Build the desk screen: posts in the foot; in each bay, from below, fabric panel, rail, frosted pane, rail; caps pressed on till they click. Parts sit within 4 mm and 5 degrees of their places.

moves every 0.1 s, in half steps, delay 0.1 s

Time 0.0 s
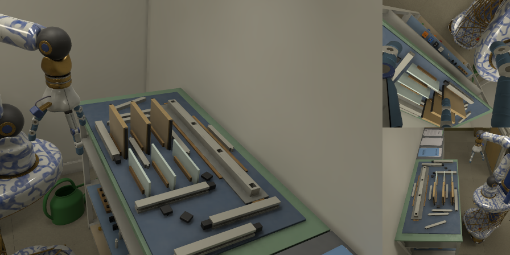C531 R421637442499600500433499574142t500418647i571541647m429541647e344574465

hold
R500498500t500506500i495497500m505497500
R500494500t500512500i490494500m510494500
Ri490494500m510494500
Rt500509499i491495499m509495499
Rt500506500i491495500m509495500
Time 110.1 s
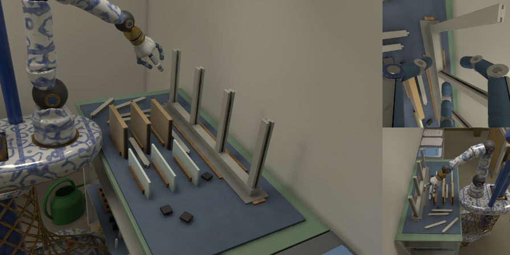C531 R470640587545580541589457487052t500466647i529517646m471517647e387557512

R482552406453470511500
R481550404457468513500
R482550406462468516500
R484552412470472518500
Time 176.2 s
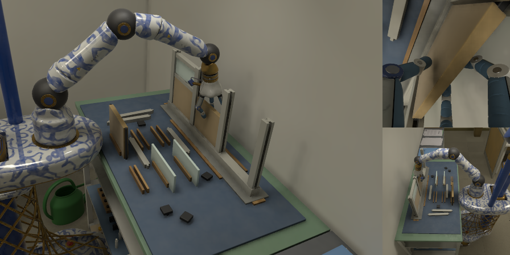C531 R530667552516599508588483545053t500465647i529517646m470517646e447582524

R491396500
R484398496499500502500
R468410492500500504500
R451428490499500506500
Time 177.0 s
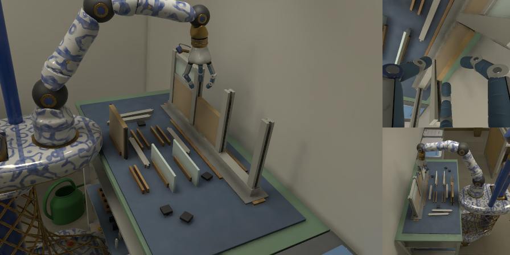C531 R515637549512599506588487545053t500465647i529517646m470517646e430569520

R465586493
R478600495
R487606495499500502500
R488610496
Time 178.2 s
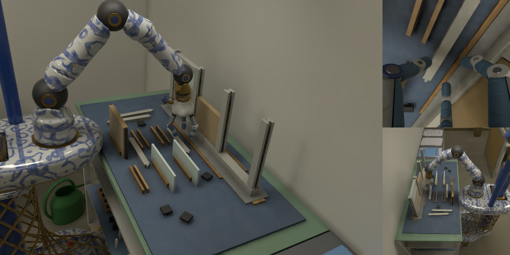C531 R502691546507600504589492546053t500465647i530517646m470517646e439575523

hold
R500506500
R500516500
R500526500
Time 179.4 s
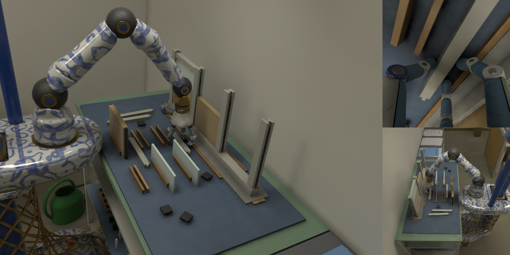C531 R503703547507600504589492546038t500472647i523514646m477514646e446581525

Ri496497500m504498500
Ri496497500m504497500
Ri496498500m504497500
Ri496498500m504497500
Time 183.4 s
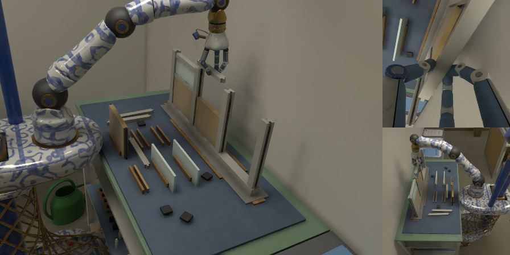C531 R529623548510599505591489540011t500473646i506505644m497505645e445580524

R516500500
hold
hold
hold
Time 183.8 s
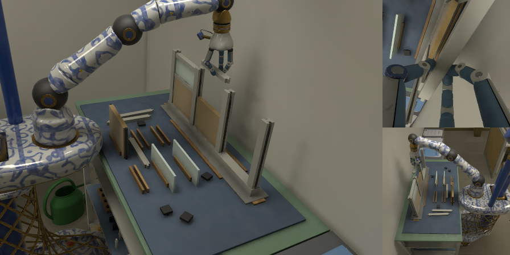C531 R532623547510599505591488540011t500473646i506505644m497505645e451586525

R499512502504496505500
R498522504507494508500
R501520503505496507500
R500514500
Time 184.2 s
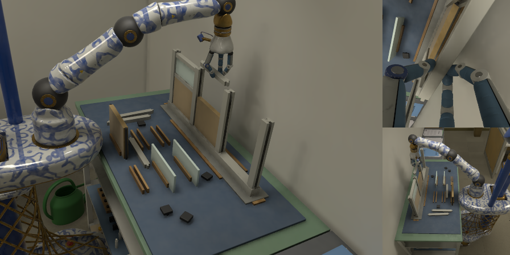C531 R532626548506599508590491542011t500473646i506505644m497505645e452587524

R500512500499500502500
R500510500499500502500
R502510496499500502500
R504508493499500502500
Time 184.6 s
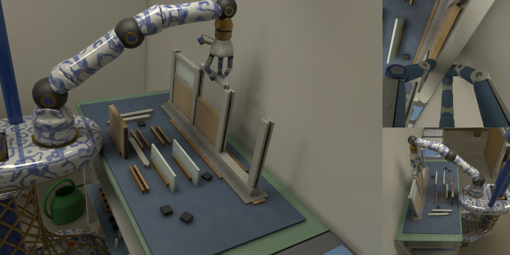C531 R532629548505600508590492542011t500473646i506505644m497505645e453588524

R503508495499500502500
R501512498499500502500
R498510504495500502500
R497504505493500501500
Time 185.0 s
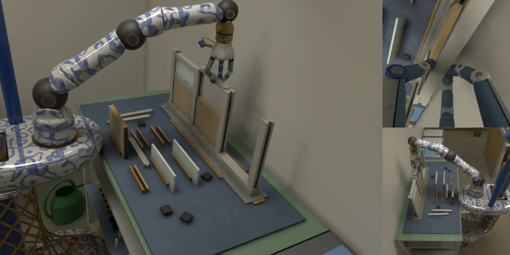C531 R532631547503600507590494542011t500473646i506505644m497505645e453589524

R498502504
hold
hold
hold
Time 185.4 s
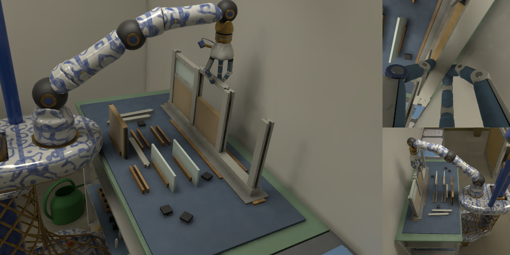C531 R532632548503600504590495542011t500473646i506505644m497505645e454590525

R500508500499500502500
R500520500
R500538500496500503500
R498552499495500504500
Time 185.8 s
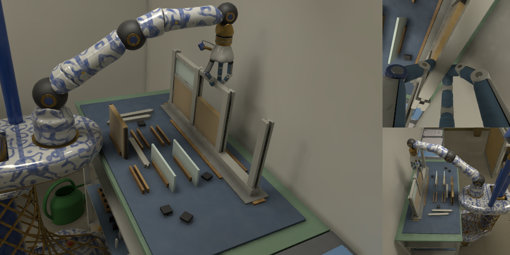C531 R532634548502600504590496542011t500473646i506505644m497505645e454590525

R500562500
R500568500499500502500
R500564500
R500556500
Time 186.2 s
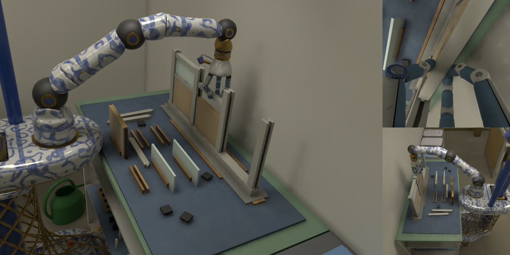C531 R532649548500600501590500543011t500473646i506505644m497505645e453589526

R500540500499500502500
R498524499
R500516500
R500508500
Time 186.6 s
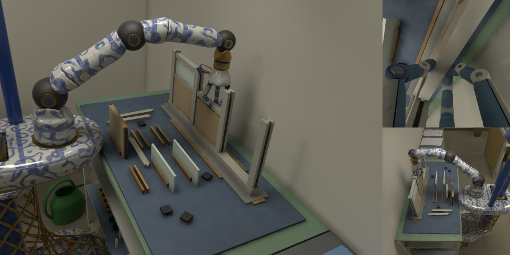C531 R532658548499600501590501543011t500473646i506505644m497505645e454590526

R500504500
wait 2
R500502500t500525488i475485479m526483476
Rt500509497i491494494m510493493
R500504500t500499500i500500501m499500500
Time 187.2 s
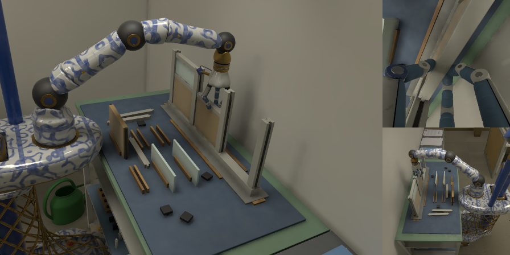C531 R532659548499600501590500543012t500473646i507505644m496505645e454591526

Rt500499500i501501500m499500500
Rt500499500i501501500m499501500
Rt500498500i502501499m499500499
Rt500495500i506503500m494503499
Rt500487500i517509502m481509500
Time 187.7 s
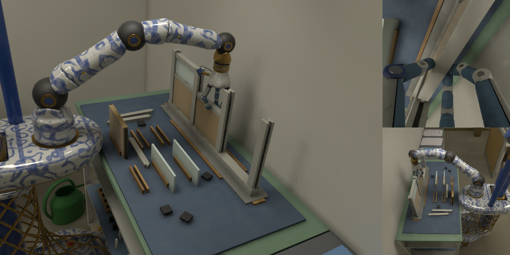C531 R532659548499600501590501543017t500470646i508506644m494507646e454591526

Rt500487500i519510502m472513500
R500496500t500493500m480509501
R500486500t500500501i509504501m490505501
R500476500i498498501m503498501
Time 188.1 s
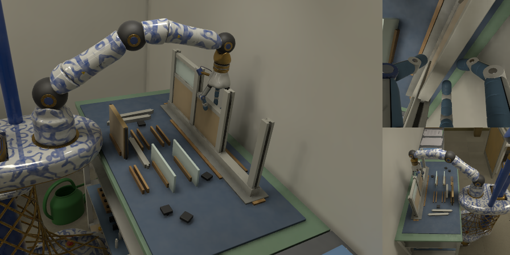C531 R532659548499600501590501543054t500457646i525515646m472517646e454591526

R500460500t500507500i497498500m509494500
R498442499t500512500i496497500
R496424495t500513500i495497500m504497500
R493412492t500512500m502499500
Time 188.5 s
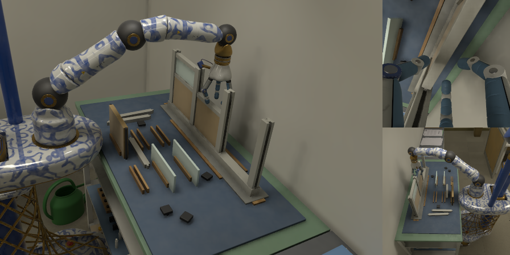C531 R532650548499600501590500543045t500464647i525514647m477513646e454590526

R484412480501500498500t500507497i488493496m511494496
R473422470502500496500t500502500i498499500m501499500
R460440456503500495500t500506498i493496497m507496497
R452468445504500493500t500513496i488493494m511494494
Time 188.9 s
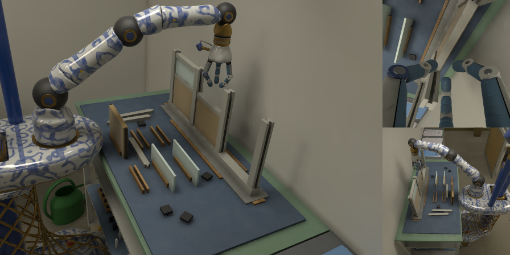C531 R528632544501600502590498543026t500476645i517509645m484509645e450585524

R447500438504498493500t500499500i502501501m498501501
R445526437504498493500t500496502i507504503m493504503
R447548438502500492500
R448564440502500492500
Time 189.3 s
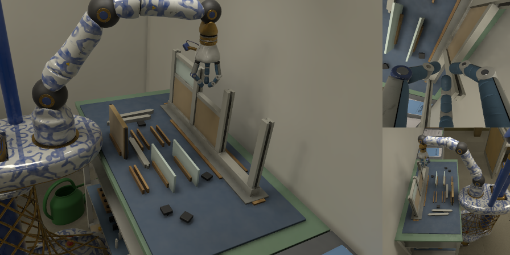C531 R517631531507600505590491543022t500479645i515509645m484509644e432569515

R447572442504498493500m498501501
R449576443504498493500
R451576444504500493500
R452576442501500494500
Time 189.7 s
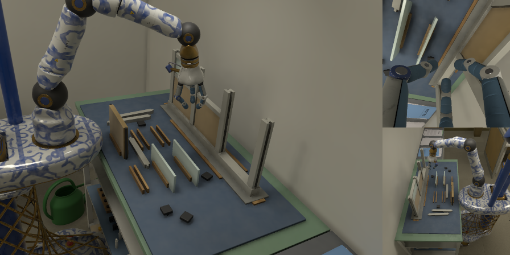C531 R506647518514599508589484544032t500476647i521512647m479512647e419562510

R450576441501498494500
R451576444504498493500
R455574449504500493500
R459572453503500495500
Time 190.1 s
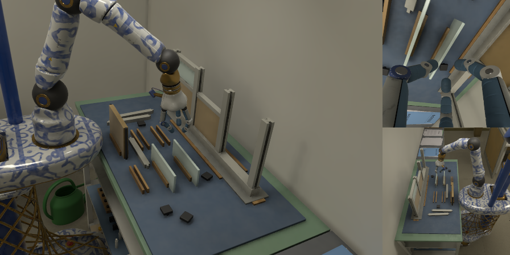C531 R495664505520597511587477544032t500476647i521512647m479512647e414561507

R466562461500500496500
R475548471500500496500
R484534483
R491522491
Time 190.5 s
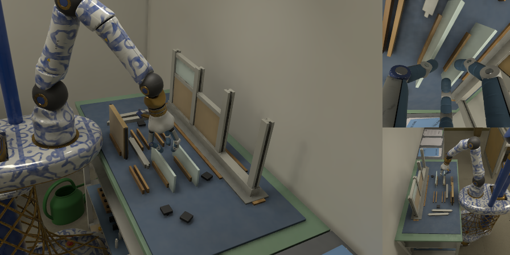C531 R488678497524596513586473544032t500476647i521512647m479512647e415561503

R497510496500500500500
R500502500
hold
hold
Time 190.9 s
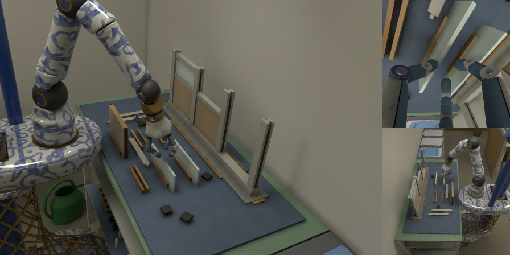C531 R487681495524596513586473544032t500476647i521512647m479512647e417562502

R500506500
R500516500
R500532500
R500544500t500503500i497499500m503499500
R500546500t500505500i495498500m505498500
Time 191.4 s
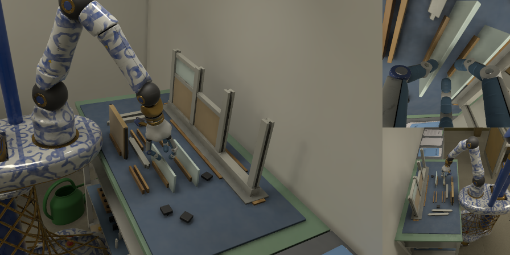C531 R487685495524596513586473544032t500476647i521512647m479512647e420563500

R500544500t500505500m505497500
R500534500t500505500i495497500m505497500
R500520500t500505500i496497500m505497500
R499508502t500505500i496497500m505497500
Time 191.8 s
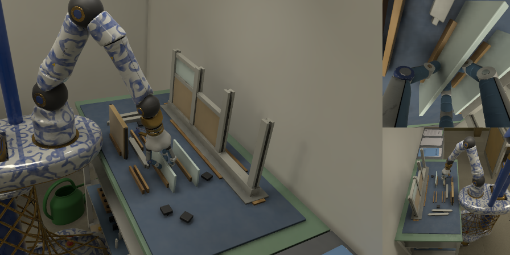C531 R487694495524596513586473544021t500482647i516510647m484509647e427567497

Rt500500499i495497500m505497500
Rt500499500i495497500m505497500
Ri495497500m505497500
Ri495497499m506497499
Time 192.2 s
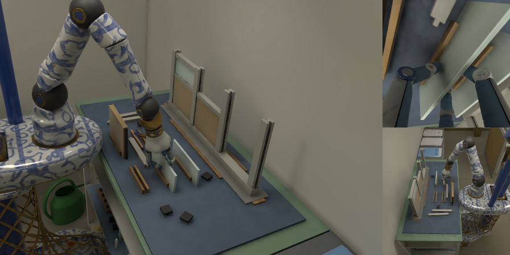C531 R487695495524596513586473544013t500483647i511507647m489507647e427567496

Ri495497499m506496499
Ri494497499
Rt500508497i492495495m509495495
Rt500520490i478487483m522487482
